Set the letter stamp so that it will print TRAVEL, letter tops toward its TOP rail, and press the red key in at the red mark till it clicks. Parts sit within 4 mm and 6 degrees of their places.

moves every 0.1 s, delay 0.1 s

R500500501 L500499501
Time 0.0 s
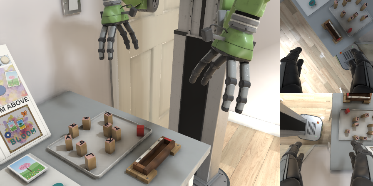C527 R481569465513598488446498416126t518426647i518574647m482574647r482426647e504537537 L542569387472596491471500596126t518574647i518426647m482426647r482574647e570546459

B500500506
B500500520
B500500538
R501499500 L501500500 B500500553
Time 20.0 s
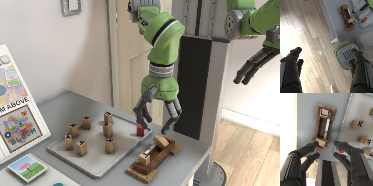C527 R510599399498600501410497544038t518473647i518527646m482527647r482473647e502535475 L574569389475596484447500585126t518574647i518426647m482426647r482574647e583547466

R497502503497538494500
R497501503497538493500
R497502503497538493500
R497501503498537493500
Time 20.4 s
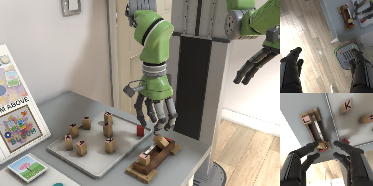C527 R509600400506600495447507584038t518473647i518527646m482527647r482473647e500539479 L575569389475596484447500585126t518574647i518426647m482426647r482574647e583547466

R498502503499537492500
R498503503500537491500
R498502502500538491500
R498502503501537491500
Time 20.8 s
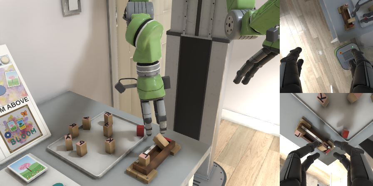C527 R508601400513599490497511599038t518473647i518527646m482527647r482473647e498543484 L574569389475596484447500585126t518574647i518426647m482426647r482574647e583547466

R498503503501537490500
R498503502502536489500
R499502502502531490500
R499502502502523493500
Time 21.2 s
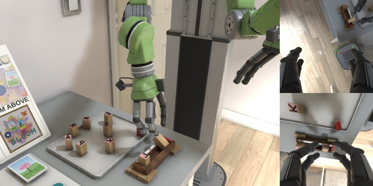C527 R507602401520597483548505588038t518473647i518527646m482527647r482473647e497546488 L574569389475596484447500585126t518574647i518426647m482426647r482574647e583547466

R499504502501513496500
R500505501
R500504501
R500501501500500500500
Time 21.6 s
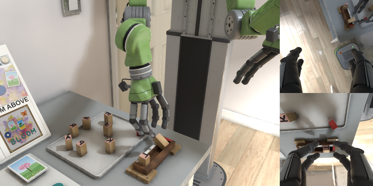C527 R507604401522596481562501579038t518473647i518527646m482527647r482473647e496548490 L574569389475596484447500585126t518574647i518426647m482426647r482574647e583547466

hold
hold
R499505501
R499511501499500501500
R499514501
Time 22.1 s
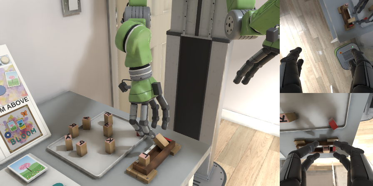C527 R507605401522596481562501579038t518473647i518527646m482527647r482473647e496548490 L574569389475596484447500585126t518574647i518426647m482426647r482574647e583547466

R500512501t500503500i500498500m500497500r500503500
R500508501t500504499i500495499m500494499r500506499
R500504501t500513496i500481494m500481494r500519494
Rt500504500i500497500m500497500r500503500
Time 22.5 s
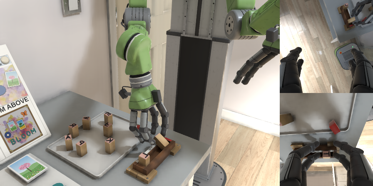C527 R507610401521596481562502579034t518475646i518525646m482524646r482476646e496549490 L574569389475596484447500585126t518574647i518426647m482426647r482574647e583547466

R500501501500500500500t500502502i500499502m500499502r500501502
Rt500500502i500501503m500504502r500496502
R500501501t500502500i500498500m500497500r500503500
Rt500513495i500482493m500481493r500519493
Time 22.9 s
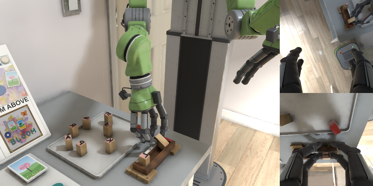C527 R507611401521596481562502579022t518481647i518519646m482520647r482481647e496549490 L574569389475596484447500585126t518574647i518426647m482426647r482574647e583547466

Rt500502499i500498499m500497499r500503499
Rt500508497i500489496m500486495r500514495
Rt500494503i500508504m500500501r500500501
R500498501i500507503
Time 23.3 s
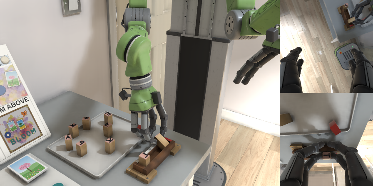C527 R507611401521596481562502579005t518488644i518510643m482517646r482483646e496549490 L574569389475596484447500585126t518574647i518426647m482426647r482574647e583547466

R500490501
R500482501499499501500m500498500r500502500
R500480501496493505500
R501485502493485510500
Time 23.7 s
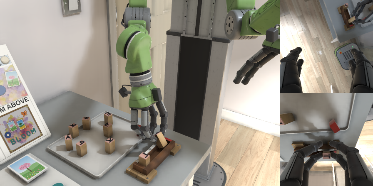C527 R507608401521596481562503579017t518483647i518516646m482518647r482482647e496549490 L574569389475596484447500585126t518574647i518426647m482426647r482574647e583547466

R502489501491479515500m500497499r500503499
R503491500490475518500
R503491499490474520500
R504492498491474521500m500497499r500503499
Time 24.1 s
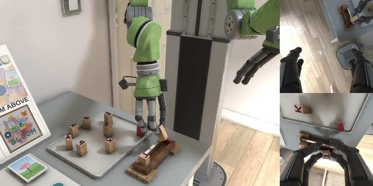C527 R508603400509596473536522591017t518483647i518516646m482518647r482482647e498549494 L574569390475596484447500585126t518574647i518426647m482426647r482574647e583547466

R504493498492474521500
R505493497493474522500m500496499e505497508
R505494497495475523500r500504499
R506494496496475524500r500504498
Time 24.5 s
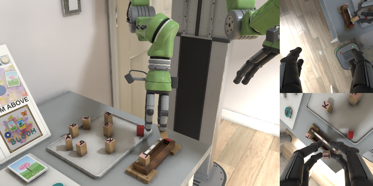C527 R509600399492592463492537593017t518483647i518516646m482518647r482482647e500549498 L574569389475596484447500585126t518574647i518426647m482426647r482574647e583546466

R506496496497476524500m500496498
R506496496497477525500
R506497496499477526500
R506498496500478526500r500504499
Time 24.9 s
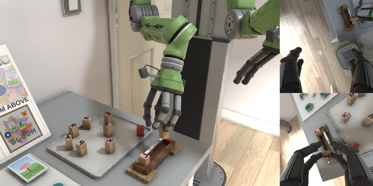C527 R511598396475585453450530581017t518483647i518516646m482517647r482483647e502548499 L574569389475596484447500585126t518574647i518426647m482426647r482574647e583546466

R506499496501481523500m500495499
R504501497501485520500r500505499
R503502498501489514500
R502504499500493509500
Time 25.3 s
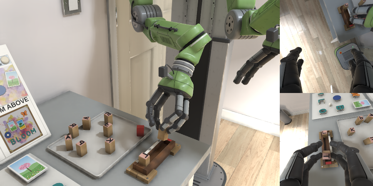C527 R512597394462575446423507564017t518483647i518516646m482517647r482482647e505548499 L575569389475596484447500585126t518574647i518426647m482426647r482574647e583546466

R501505500500497505500
R500505501
hold
R500501501r500506498
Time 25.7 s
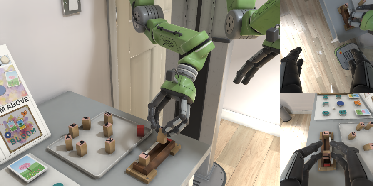C527 R513599393459572444419499559017t518483647i518516646m482517647r482483647e506548498 L575569389475596484447500585126t518574647i518426647m482426647r482574647e583546466

hold
Rm500494498
R500499501501500499500
R499499501504500497500
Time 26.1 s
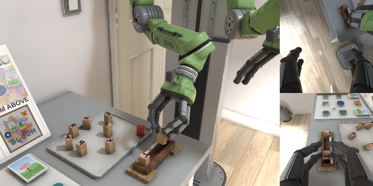C527 R513600393459572444419500559017t518483647i518516646m482517647r482483647e506548498 L575569389475596484447500585126t518574647i518426647m482426647r482574647e583546466

R498500500508500494500
R497501498512500491500r500506498
R497501498515501490500
R497501498515501490500
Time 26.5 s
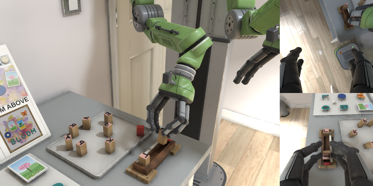C527 R513600393465580452419500558017t518483647i518516646m482517647r482483647e506547495 L575569390475596484447500585126t518574647i518426647m482426647r482574647e583546466

R498501498513500491500
R498500499510500493500
R499499500506500495500m500493498r500507498
R499499501503500497500
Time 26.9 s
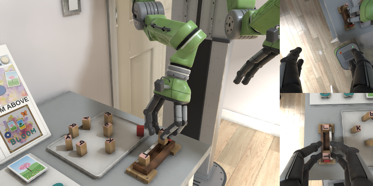C527 R512601392475591468419499559017t518483647i518516646m482517647r482483647e506543487 L574569389475596484447500585126t518574647i518426647m482426647r482574647e583546466

hold
hold
hold
R500501502
R500503502499501500500
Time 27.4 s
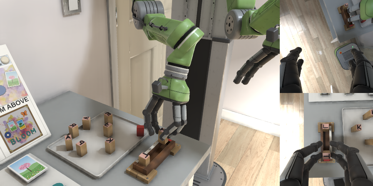C527 R512601392478593470419499559017t518483647i518516646m482517647r482483647e505543486 L575569389475596484447500585126t518574647i518426647m482426647r482574647e583546466

R500505502
R500505502
R500506502
R500508501
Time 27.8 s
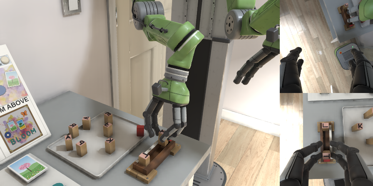C527 R512603392477593470420500559017t518483647i518516646m482517647r482483647e505543486 L575569389475596484447500585126t518574647i518426647m482426647r482574647e583546466

R499508501m500492497
R499507501
R499505501r500508498
R500503502
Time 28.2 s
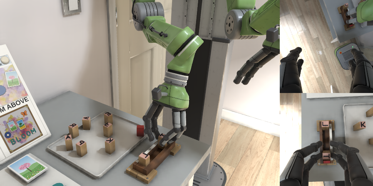C527 R512606392477593470420500559017t518483647i518516646m482517646r482483647e505544486 L575569389475596484447500585126t518574647i518426647m482426647r482574647e583546466

hold
hold
hold
Rt500499500i500502501m500494498r500506498
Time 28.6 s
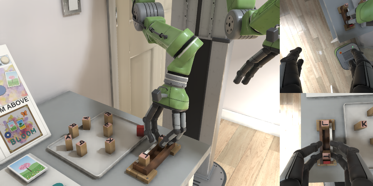C527 R512607393477593470420500559017t518483647i518516646m482517646r482483647e505544486 L575569389475596484447500585126t518574647i518426647m482426647r482574647e583546466

Rt500493500i500507500m500501498r500500498
Rt500490500i500510500m500506499r500495498
Rm500507499r500493499
Ri500505500m500507500r500492500
